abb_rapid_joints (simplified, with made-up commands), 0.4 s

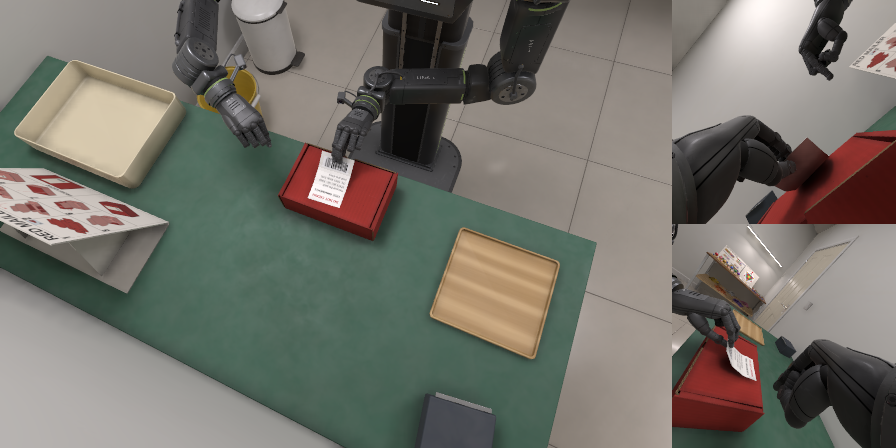R joints -2 56 -10 121 96 -49 -47, 410 -183 178, 17 37 -91, 37 83 41, 0, tips 17 37 68, 15 41 105, 5 37 62, -9 34 56, -19 33 50. L joints -6 11 -68 104 -96 -68 89, 358 -46 113, 85 1 -53, -53 2 -85, 0, tips 14 -35 103, 19 -44 105, 7 -42 105, -9 -36 47, -18 -35 43. Torso joints 792. Base. Camera 734 192 869, -29 -22 -93, -40 91 -9
T_ROB_R: MoveAbsJ [-1.8,56.4,-10.0,121.3,95.7,-49.5,-47.5], v10, fine, tool0;
T_ROB_R: g_MoveTo 0.0;
T_ROB_R: Set_thumb [17.4,37.2,67.5];
T_ROB_R: Set_index [14.9,40.6,104.8];
T_ROB_R: Set_middle [5.2,36.8,62.2];
T_ROB_R: Set_ring [-8.7,33.7,56.0];
T_ROB_R: Set_little [-18.9,32.5,50.4];
T_ROB_L: MoveAbsJ [-5.8,10.5,-68.1,103.8,-95.9,-68.2,88.7], v10, fine, tool0;
T_ROB_L: g_MoveTo 0.0;
T_ROB_L: Set_thumb [13.6,-34.9,103.4];
T_ROB_L: Set_index [19.0,-43.5,104.8];
T_ROB_L: Set_middle [7.1,-41.9,105.0];
T_ROB_L: Set_ring [-8.9,-35.8,46.7];
T_ROB_L: Set_little [-18.4,-35.1,43.0];
Set_torso [791.6];
Set_base [0.0,0.0,0.0];

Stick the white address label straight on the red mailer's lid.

T_ROB_R: MoveAbsJ [-1.9,56.4,-9.9,121.2,95.8,-49.5,-47.7], v10, fine, tool0;
T_ROB_R: Set_thumb [17.8,36.8,68.1];
T_ROB_R: Set_index [14.9,40.5,105.0];
T_ROB_R: Set_middle [5.2,36.4,62.2];
T_ROB_R: Set_ring [-8.3,33.8,56.1];
T_ROB_R: Set_little [-18.8,32.5,50.3];
T_ROB_L: MoveAbsJ [-4.9,13.6,-68.4,106.0,-94.3,-64.7,88.0], v40, fine, tool0;
T_ROB_L: g_MoveTo 0.4;
T_ROB_L: Set_thumb [14.7,-49.8,96.2];
T_ROB_L: Set_index [17.4,-35.3,101.2];
T_ROB_L: Set_middle [3.8,-32.2,99.3];
T_ROB_L: Set_ring [-9.1,-36.0,46.3];
T_ROB_L: Set_little [-17.8,-34.3,43.7];
Set_base [-0.1,-0.1,0.0];
